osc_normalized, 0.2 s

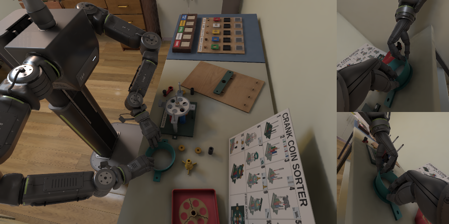R 431 -315 857, 23 26 -94, 63 70 34, 0, tips 13 33 104, 20 44 106, 5 45 104, -8 34 54, -18 33 49. L 431 -227 856, 23 -25 -94, -63 70 -34, 0, tips 13 -34 104, 21 -45 106, 6 -46 105, -8 -34 54, -18 -33 49. Base. Camera 629 -543 1556, -19 57 -80, 98 19 -10

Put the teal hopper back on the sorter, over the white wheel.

[0.003, -0.002, 0.048, 0.000, 0.000, 0.000, 0.99, 0.010, 0.027, -0.018, -0.003, -0.021, -0.007, -0.006, -0.014, -0.006, 0.000, 0.000, -0.008, 0.006, 0.000, -0.006, 0.002, -0.002, 0.051, 0.000, 0.000, 0.000, 1.00, 0.007, -0.032, -0.020, -0.004, 0.016, -0.005, -0.005, 0.017, -0.009, 0.000, 0.000, 0.000, 0.006, 0.000, -0.001, 0.000, 0.000, 0.000]
